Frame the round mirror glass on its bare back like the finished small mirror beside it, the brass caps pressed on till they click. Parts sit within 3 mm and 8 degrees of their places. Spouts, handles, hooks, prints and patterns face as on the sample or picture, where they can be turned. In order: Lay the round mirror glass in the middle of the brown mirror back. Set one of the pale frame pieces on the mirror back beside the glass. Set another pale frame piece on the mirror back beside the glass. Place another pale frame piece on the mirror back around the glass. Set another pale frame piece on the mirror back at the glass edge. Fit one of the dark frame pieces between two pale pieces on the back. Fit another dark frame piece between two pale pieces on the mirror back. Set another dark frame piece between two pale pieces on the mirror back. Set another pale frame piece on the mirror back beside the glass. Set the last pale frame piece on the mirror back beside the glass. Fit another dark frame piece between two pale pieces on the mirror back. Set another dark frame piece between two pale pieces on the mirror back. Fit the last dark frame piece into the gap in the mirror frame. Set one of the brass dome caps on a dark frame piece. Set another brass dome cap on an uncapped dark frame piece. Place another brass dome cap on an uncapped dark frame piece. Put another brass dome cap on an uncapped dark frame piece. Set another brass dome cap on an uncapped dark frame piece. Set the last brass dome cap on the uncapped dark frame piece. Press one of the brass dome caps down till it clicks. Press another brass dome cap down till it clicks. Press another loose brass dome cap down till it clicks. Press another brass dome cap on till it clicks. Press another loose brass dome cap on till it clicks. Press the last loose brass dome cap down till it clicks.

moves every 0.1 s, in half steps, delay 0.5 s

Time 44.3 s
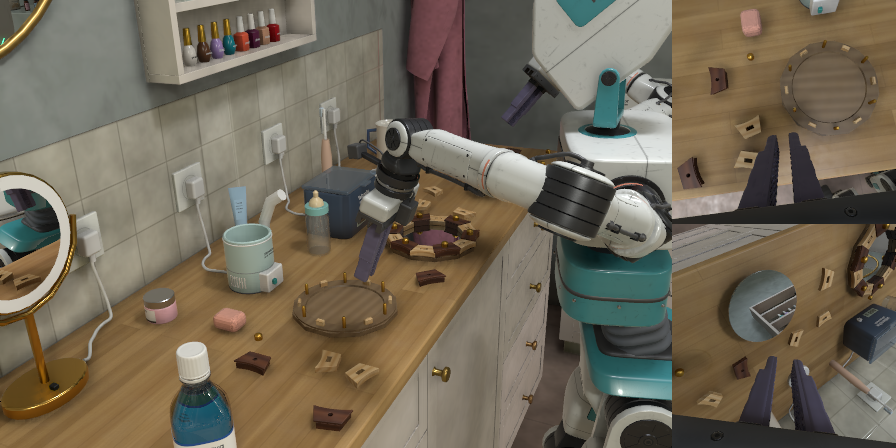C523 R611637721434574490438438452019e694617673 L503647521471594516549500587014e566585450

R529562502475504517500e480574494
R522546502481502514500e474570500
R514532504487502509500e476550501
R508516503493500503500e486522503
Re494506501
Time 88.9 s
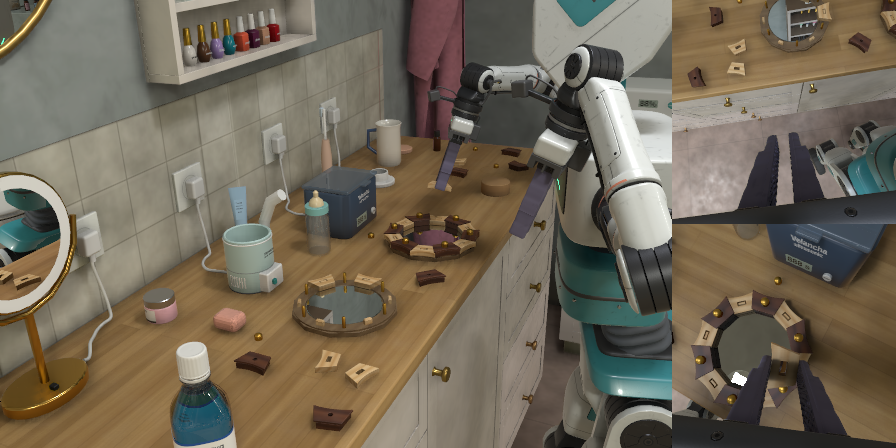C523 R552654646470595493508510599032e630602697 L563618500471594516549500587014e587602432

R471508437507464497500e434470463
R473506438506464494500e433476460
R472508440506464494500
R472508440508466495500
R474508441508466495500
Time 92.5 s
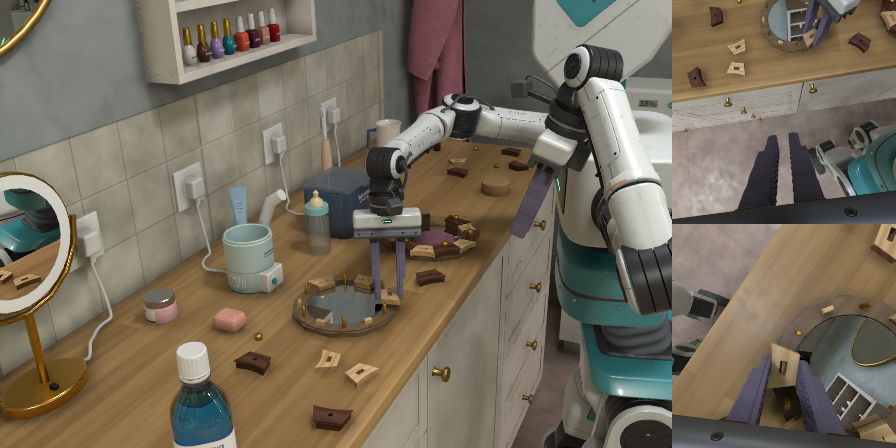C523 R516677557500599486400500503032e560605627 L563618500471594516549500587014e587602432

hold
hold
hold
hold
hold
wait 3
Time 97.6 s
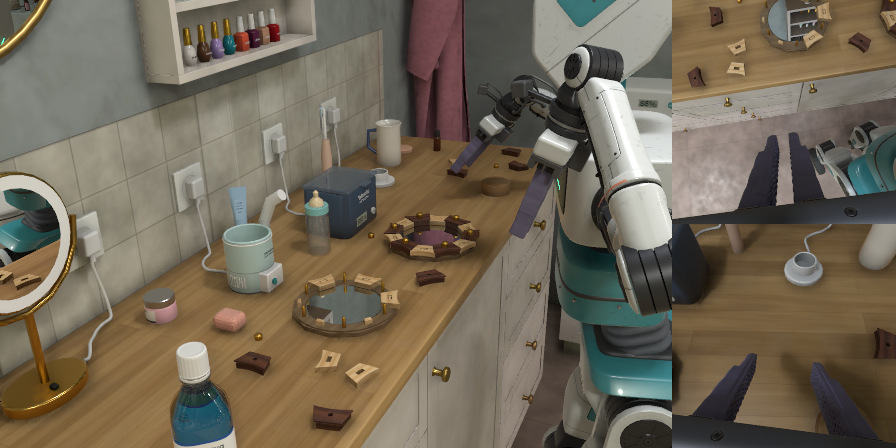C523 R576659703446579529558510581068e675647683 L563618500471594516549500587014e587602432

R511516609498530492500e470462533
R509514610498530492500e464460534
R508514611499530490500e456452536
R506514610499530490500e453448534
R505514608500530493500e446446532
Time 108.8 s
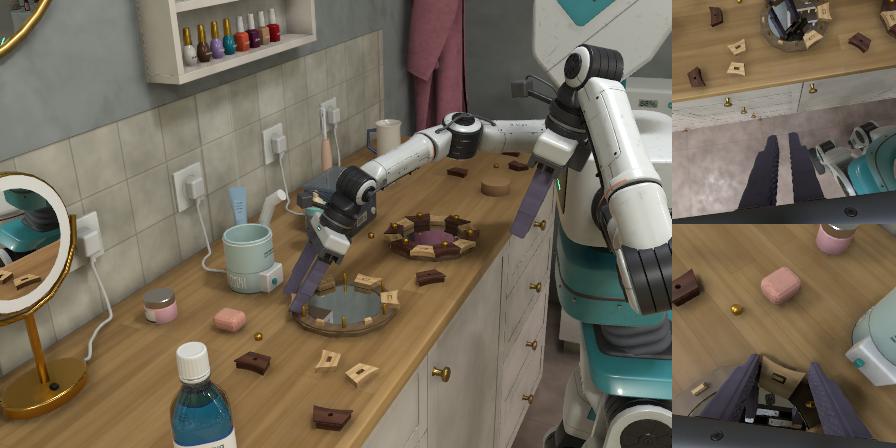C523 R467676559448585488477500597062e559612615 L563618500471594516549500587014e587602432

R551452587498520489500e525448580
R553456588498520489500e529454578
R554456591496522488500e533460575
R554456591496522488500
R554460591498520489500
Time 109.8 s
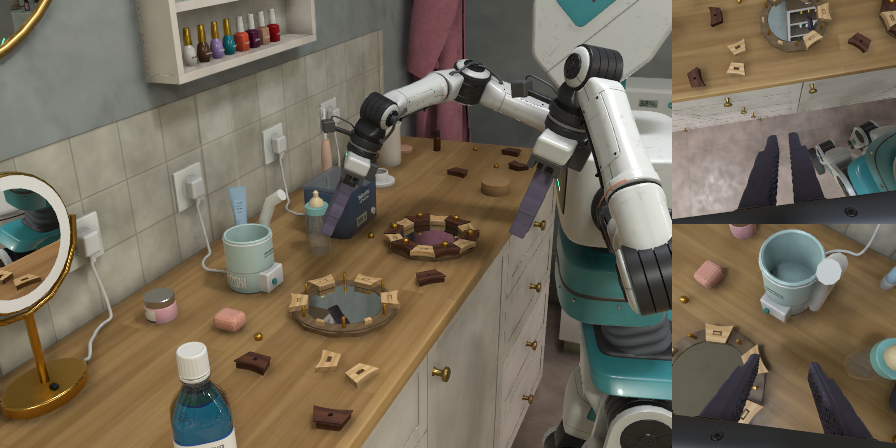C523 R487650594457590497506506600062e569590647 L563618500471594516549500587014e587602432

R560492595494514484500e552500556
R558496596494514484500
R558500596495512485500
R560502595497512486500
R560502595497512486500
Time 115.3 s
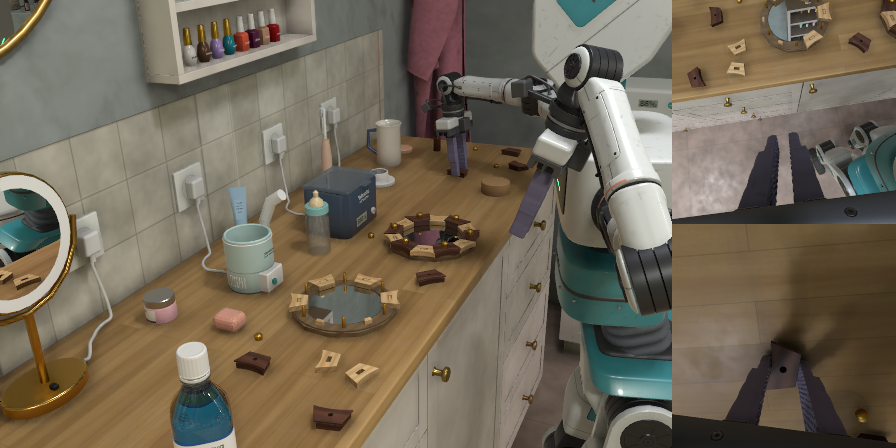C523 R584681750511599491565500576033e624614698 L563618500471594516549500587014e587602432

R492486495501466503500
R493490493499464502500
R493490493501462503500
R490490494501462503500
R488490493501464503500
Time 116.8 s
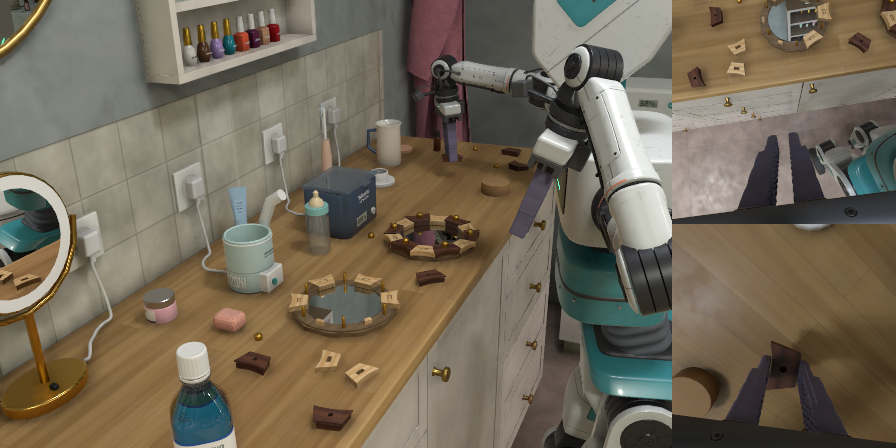C523 R576667744509600501488500599033e629609698 L563618500471594516549500587014e587602432

R454496412499462502500e494490498
R455498410497462501500
R455496410497464501500
R455496410496464502500
R455498410496464502500
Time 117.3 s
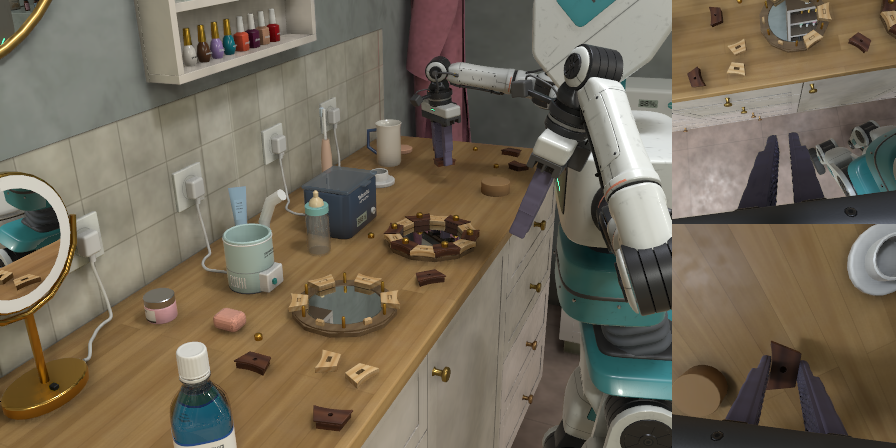C523 R566665726506600505451499587033e632609699 L563618500471594516549500587014e587602432

R455498410497462501500
R454496412499462502500e460478489
R454496412499464502500
R455496410497464501500
R455496410496462502500
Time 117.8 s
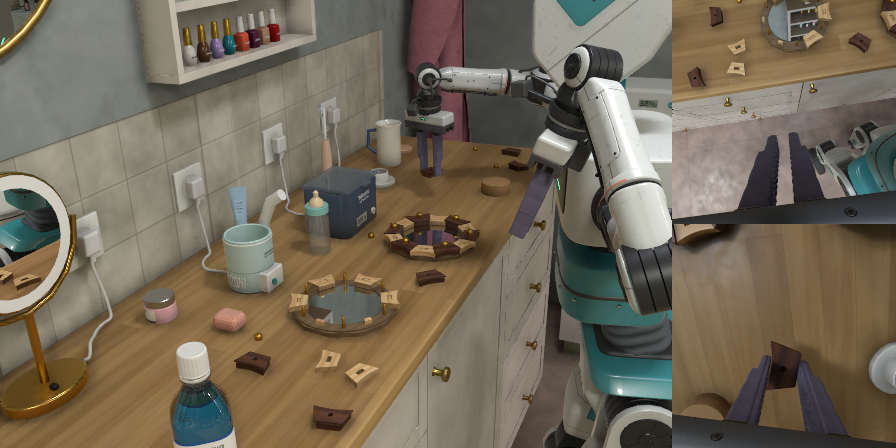C523 R555664704504600505426500567033e628607698 L563618500471594516549500587014e587602432

R454496412498462503500
R455496410499464502500
R455498410500464500500e440476467
R454496412500462500500
R454496412501462503500
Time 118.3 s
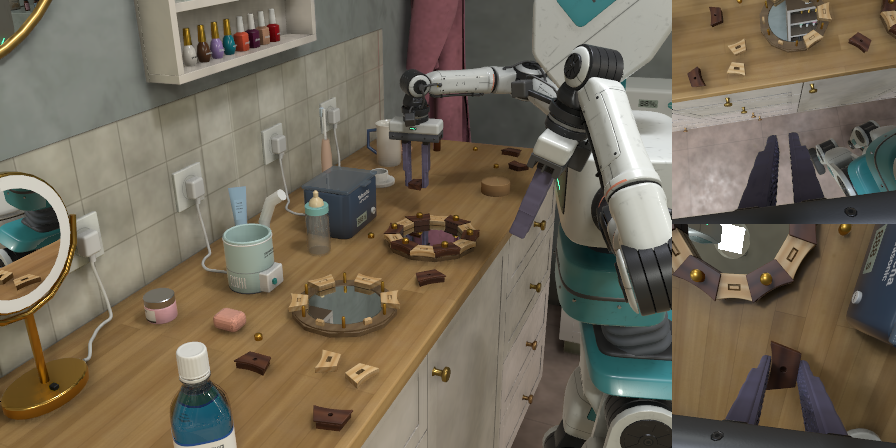C523 R543664679502600505407500537033e616602695 L563618500471594516549500587014e587602432

R455498410501464503500
R454498412502464501500
R454496412502462501500
R457496411502462501500
R454496412501464503500e445490437
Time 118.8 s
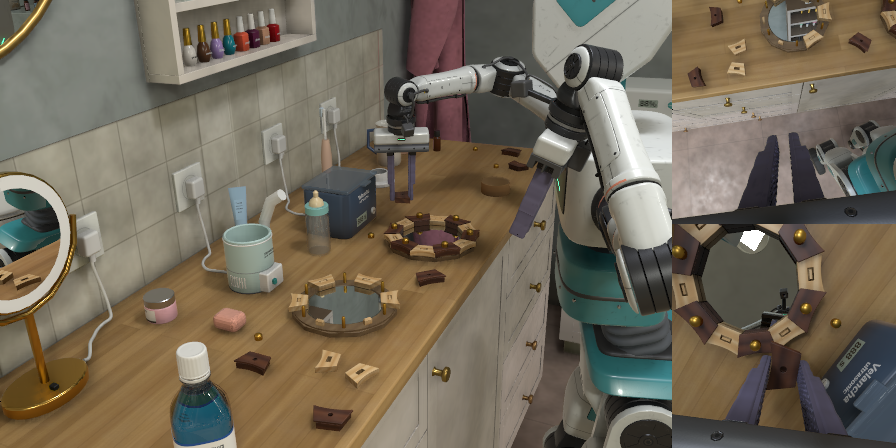C523 R530663654499600505400499502033e599597686 L563618500471594516549500587014e587602432

R454496412501464503500
R454496412502462501500
R455498410502462501500
R455496410501462503500
R456496413501464503500
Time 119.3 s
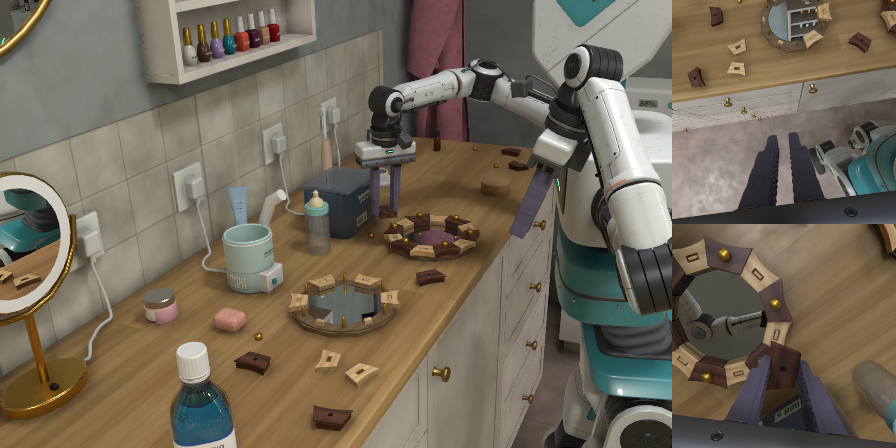C523 R518662630497600506406499467033e582595672 L563618500471594516549500587014e587602432

R458496417501464503500
R466502431502462504500
R474504448502462504500
R480506461501464503500
R484508466501464503500
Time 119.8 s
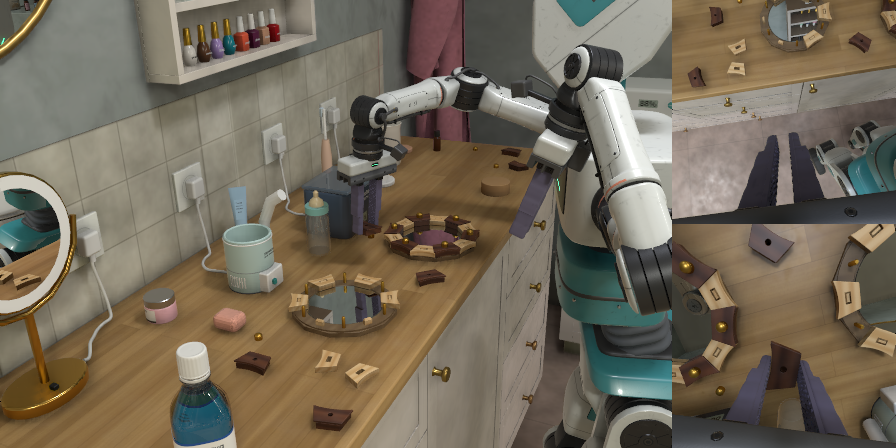C523 R505661603494600506425499434033e567596647 L563618500471594516549500587014e587602432

R488512471501462503500
R490512475501462503500
R490510475501464503500
R491508477502466501500
R494506487502478501500
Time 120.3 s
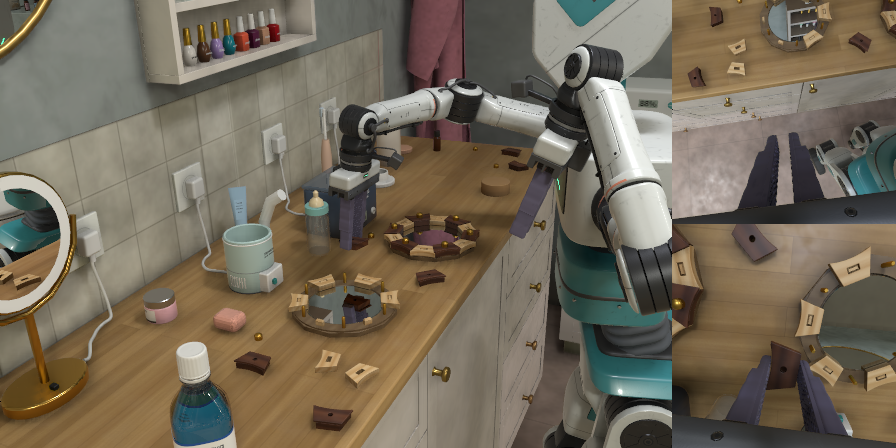C523 R498662589490599504450499413033e563598635 L563618500471594516549500587014e587602432

hold
hold
hold
R499504494500486500500
R496510488502472501500
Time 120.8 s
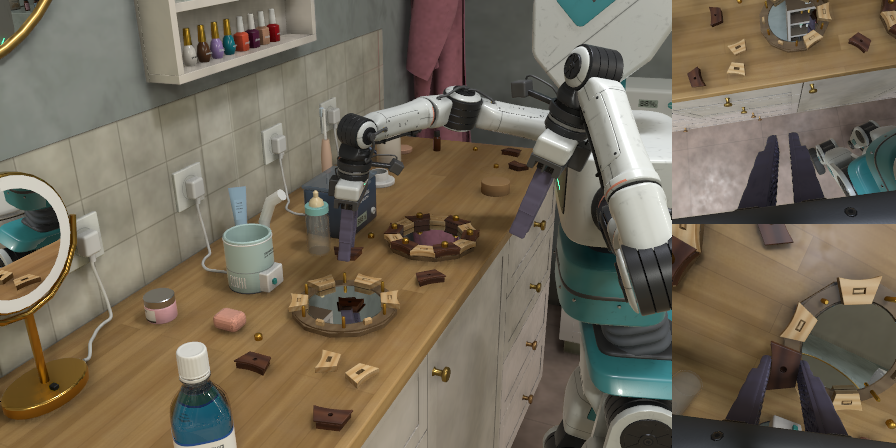C523 R495664582487599502482500402033e561601629 L563618500471594516549500587014e587602432

R494520487502478501500
R496526488
R499520494499498502500
hold
R500500500
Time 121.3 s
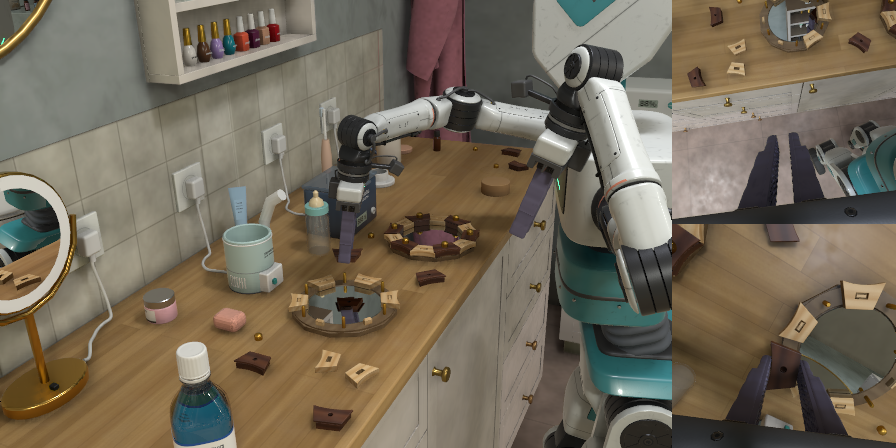C523 R495665582487599501490500401033e561601630 L563618500471594516549500587014e587602432

hold
hold
R499506502
R498514503
R498518503
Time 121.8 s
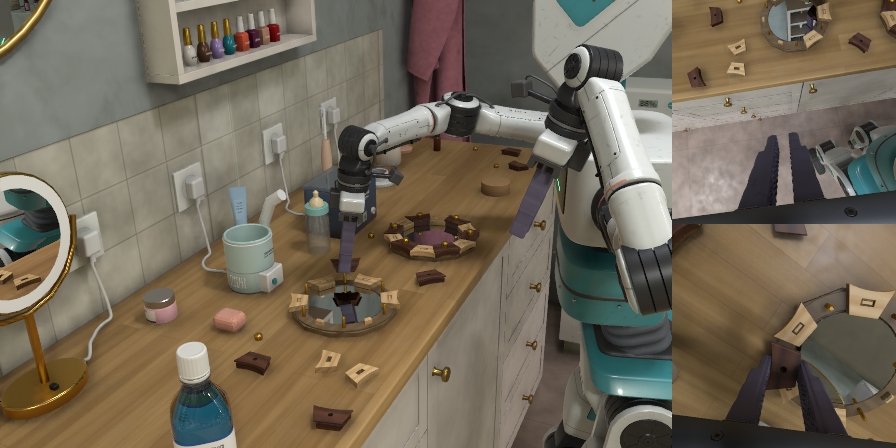C523 R494669580486599500497500400033e561604629 L563618500471594516549500587014e587602432

R499518502
R500518500
R502522501
R502522501
R500518500
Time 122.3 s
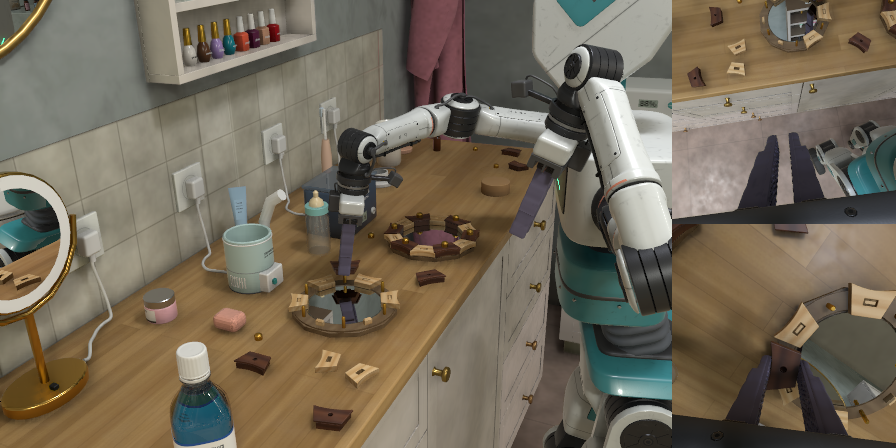C523 R494672580486599500497500400033e560605629 L563618500471594516549500587014e587602432

R500512500
hold
hold
R500500500500500500513
hold
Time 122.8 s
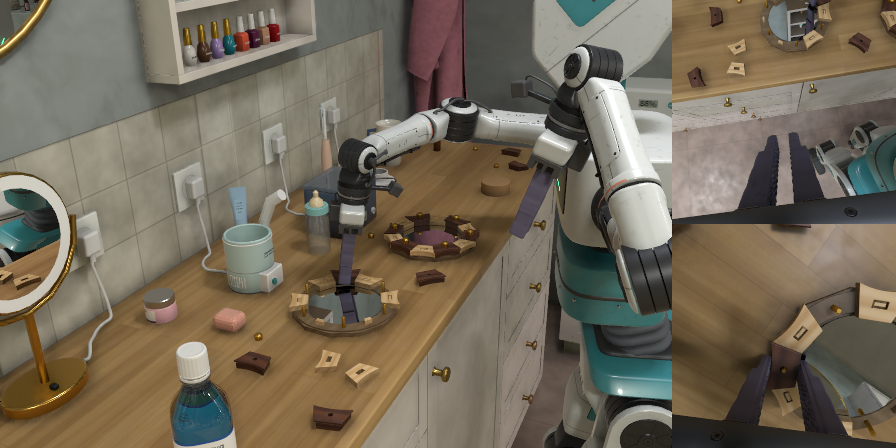C523 R494677580486599500497500400033e560607630 L563618500471594516549500587014e587602432

hold
hold
hold
hold
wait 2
R500496500
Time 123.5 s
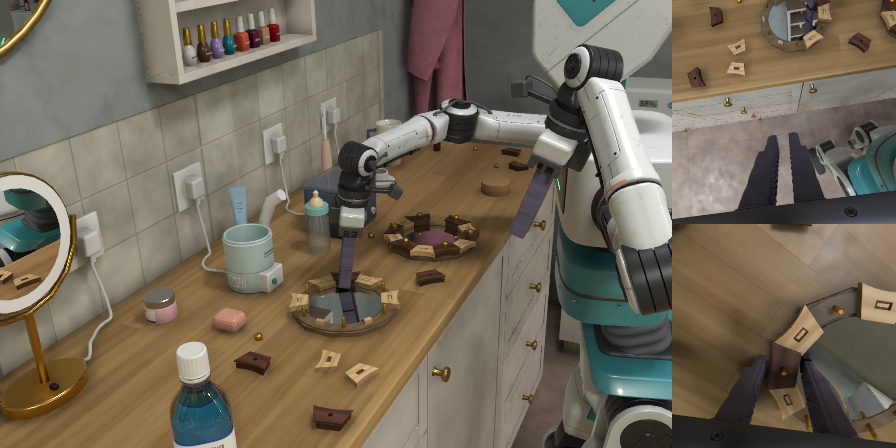C523 R494677580486599500497500400046e560608630 L563618500471594516549500587014e587602432

R502478501
R500458504500502500500
R501458517499512502500
R504468531498524506500
R504480543497532508500e514472545
R505486548496536510500e515474547
R507490549496536510500
R507492552497536508500
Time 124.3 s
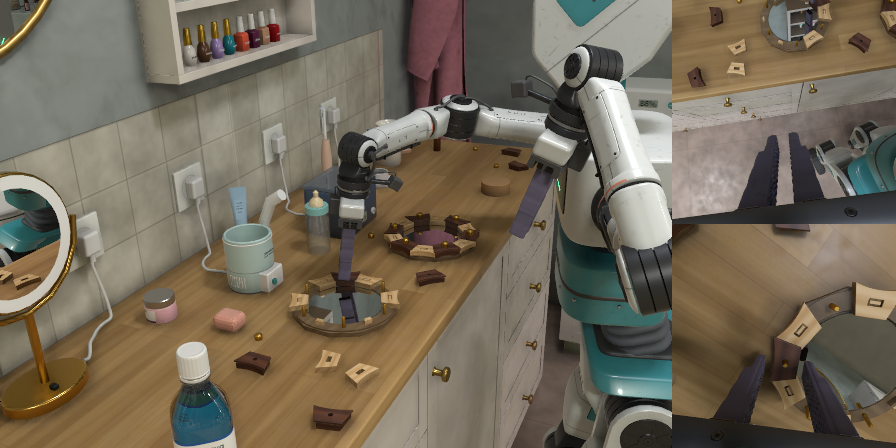C523 R494672581486599500495500400046e560606630 L563618500471594516549500587014e587602432

R506492554497536508500
R507492552496536510500
R510490551496536510500
R513490554497538508500
R517492556497538508500
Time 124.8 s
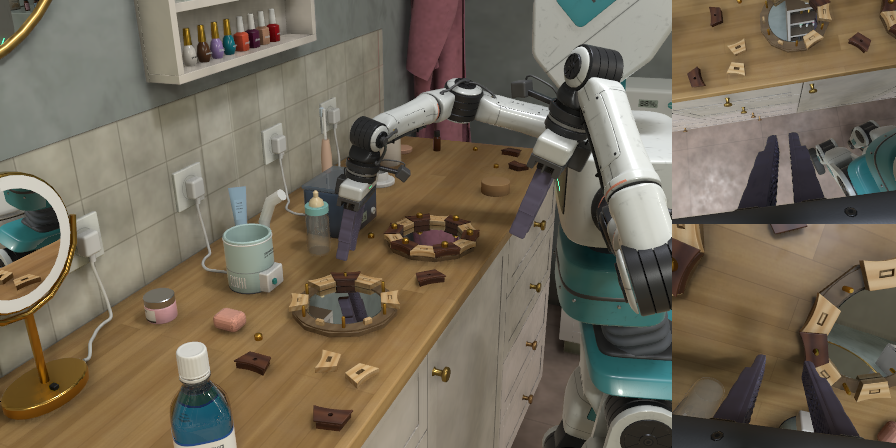C523 R495667593478597503465495406046e564599642 L563618500471594516549500587014e587602432

R523490557496536510500
R529490559496536510500
R536492559496536507500
R544494558493536507500
R551494561491538506500
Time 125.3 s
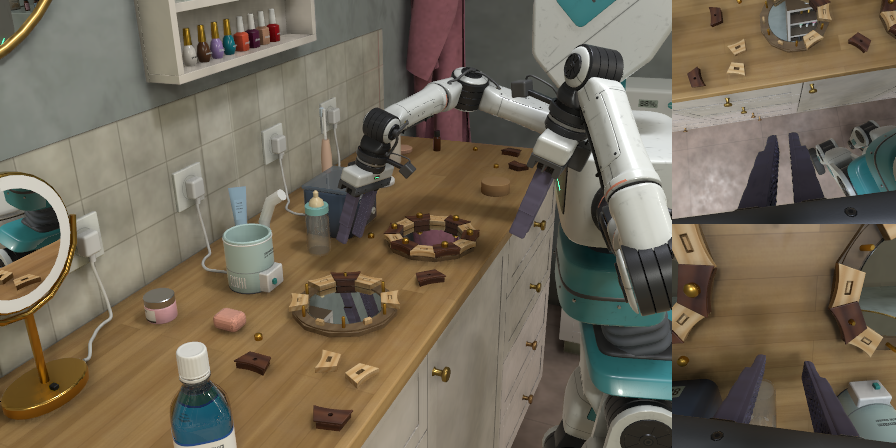C523 R498665608472595509435488425046e570596654 L563618500471594516549500587014e587602432

R563492566491538506500
R571494567493536507500e567492559
R576494567493536507500
R578494568492536505500
R577494570492536505500
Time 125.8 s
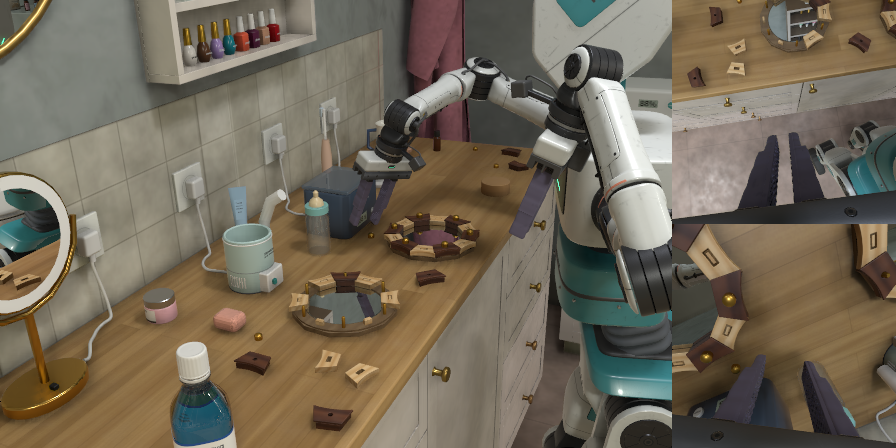C523 R509662625467593515414477455046e582593671 L563618500471594516549500587014e587602432

R577496570491536506500
R577494570491538506500
R577494570492538505500
R575494569492536505500
R575494569491536506500
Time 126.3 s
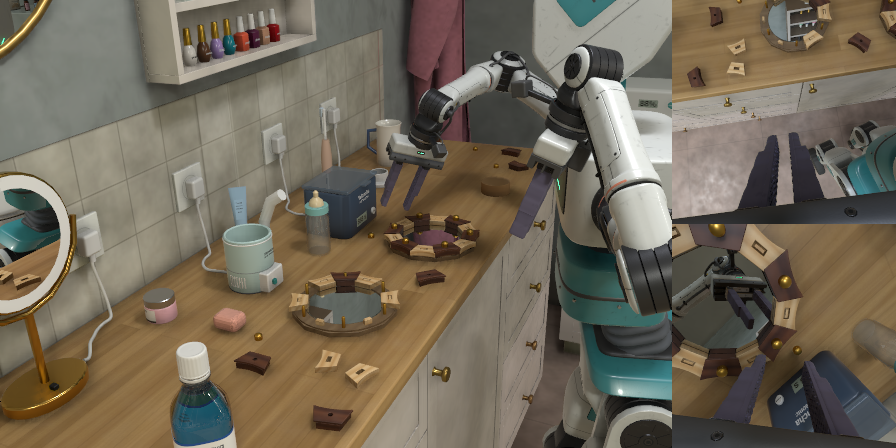C523 R528660642466592519406469485046e598593684 L563618500471594516549500587014e587602432

R577494570493536507500
R577494570494536506500
R577494570493536507500
R577494570492536509500
R577494570492536509500
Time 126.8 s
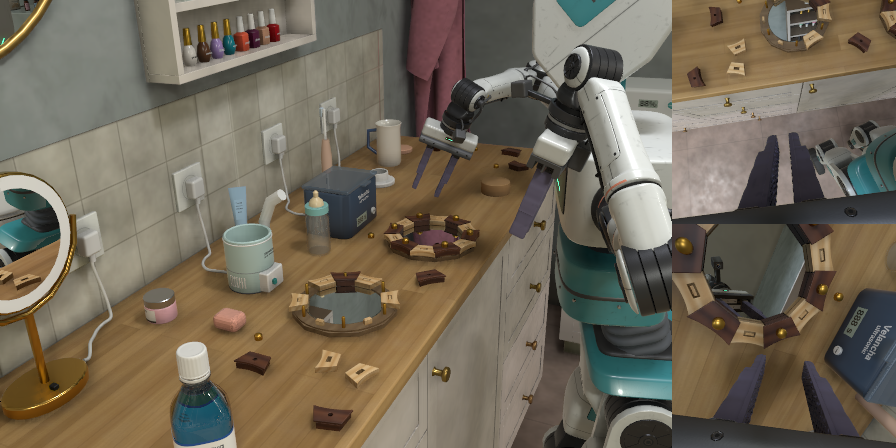C523 R549659661467592522410463521046e623602696 L563618500471594516549500587014e587602432

R575494569494536510500e580580475
R575494569493536512500e572574465
R575494569491536511500e575554460
R577494570492536509500e577530457
R577494570494536510500e578514452
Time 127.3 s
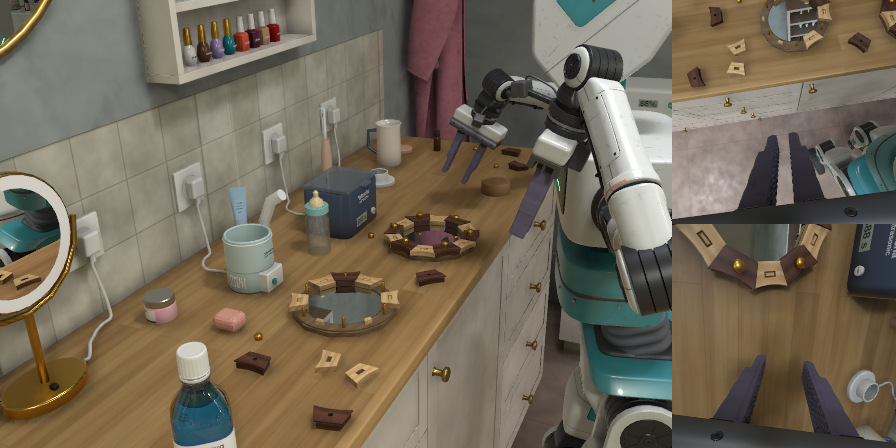C523 R572657682467591526428458555046e656623697 L563618500471594516549500587014e587602432

R575494571494536510500e577500449
R577494570494534510500e571486448
R571494567493534512500e560486450
R564496564493536512500e541500462
R554500560493536512500e524510473
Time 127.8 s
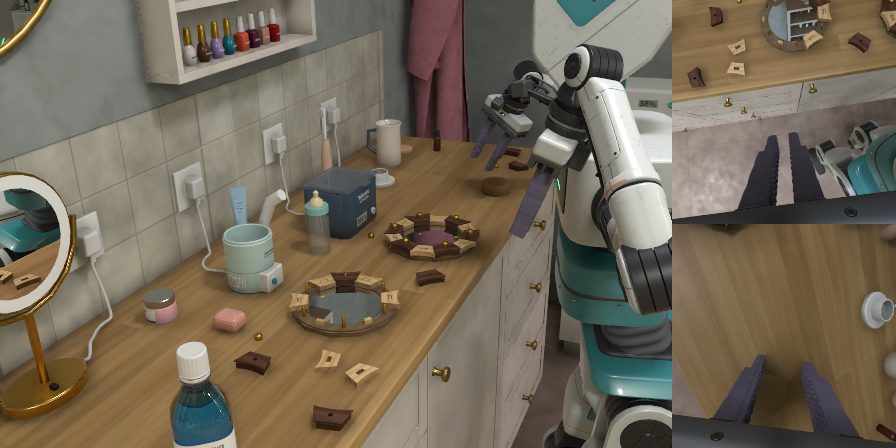C523 R590656699466589529453457577046e673636688 L563618500471594516549500587014e587602432

R547506556493536512500e516512479
R540508553493536512500e509510486
R536510551493534512500e507512488
R531512548493534512500e505510492
R528514549494536513500e502510494
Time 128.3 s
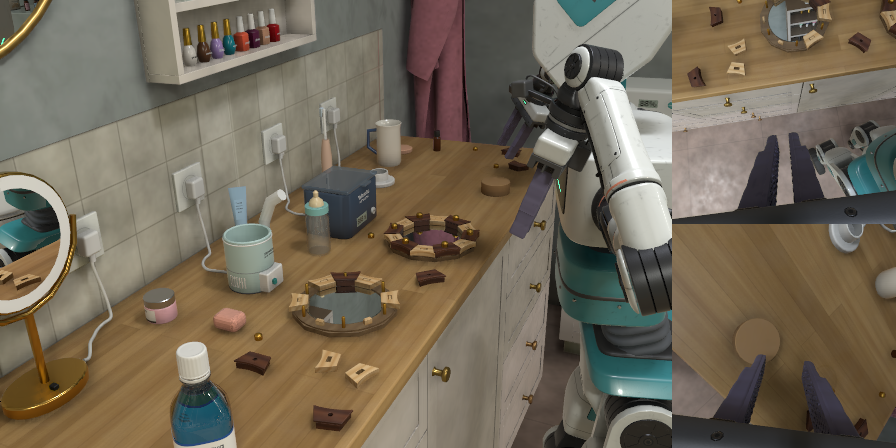C523 R611654719467588534489461591046e692636674 L563618500471594516549500587014e587602432

R524514548493534515500
R521516546493534515500
R517518544493534515500
R515518543493534515500
R514518542493534515500e492510505
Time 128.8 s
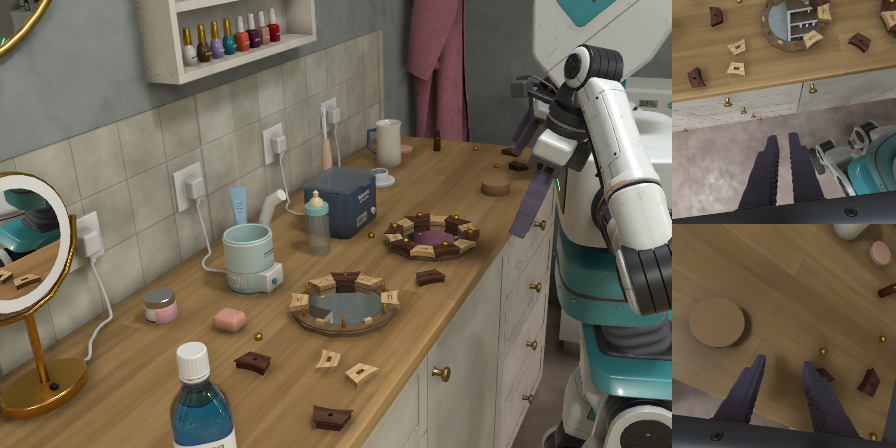C523 R620657732468587537521468593046e693638671 L563618500471594516549500587014e587602432

R511518542493534515500e491508506
R509520541491534514500e490508508
R510520537493532512500e490506508
R505512522497520508500
R500504507501508503500
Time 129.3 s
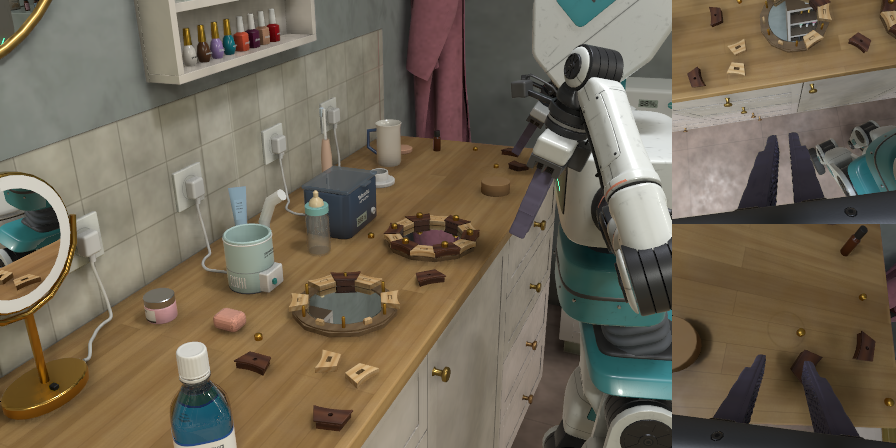C523 R625662744469586541553480582046e693640671 L563618500471594516549500587014e587602432

hold
hold
R504508517497512505500
R507516530494526510500
R503516528494526510500
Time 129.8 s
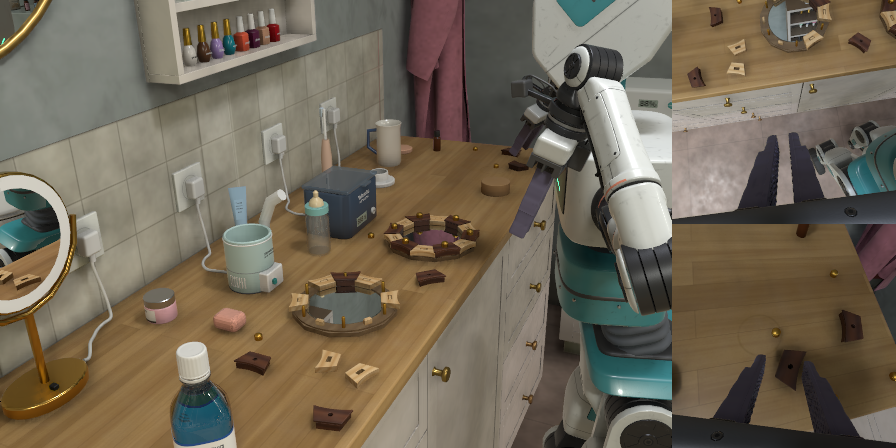C523 R627666753471585544574491567046e691642672 L563618500471594516549500587014e587602432

R502512520497518508500
R502506508500508504500
hold
R502500501
R499500502500500500500
